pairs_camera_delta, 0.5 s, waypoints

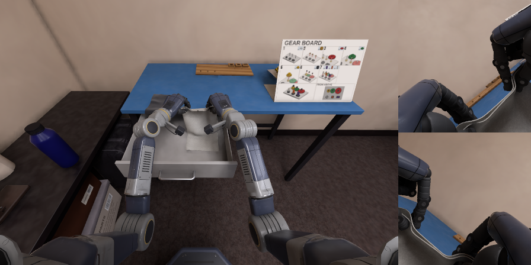R 47 -117 681, -26 -2 97, -24 -97 -8, 0, tips 15 37 125, 24 49 125, 6 50 126, -10 43 56, -22 42 51. L -58 -113 685, 33 0 94, -30 95 10, 0, tips 16 -38 125, 25 -52 126, 8 -51 127, -10 -43 56, -22 -42 51. Base. Head 0 46. Camera 1323, 0 -70 -72

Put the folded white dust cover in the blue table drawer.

R: position x=+2 y=+8 z=+63 rotation rx=-2.0 ry=+1.0 rz=+1.0 thumb thumb_x=+2 thumb_y=+20 thumb_z=-6 index index_x=-3 index_y=-8 index_z=-3 middle middle_x=-1 middle_y=-8 middle_z=-5 ring ring_x=-1 ring_y=+0 ring_z=+1 little little_x=+1 little_y=-1 little_z=+1 | L: position x=+2 y=+7 z=+64 rotation rx=-2.0 ry=+0.3 rz=+0.3 thumb thumb_x=+0 thumb_y=-16 thumb_z=-5 index index_x=-3 index_y=+9 index_z=-4 middle middle_x=-3 middle_y=+10 middle_z=-6 ring ring_x=+0 ring_y=+0 ring_z=+0 little little_x=+1 little_y=+1 little_z=+0
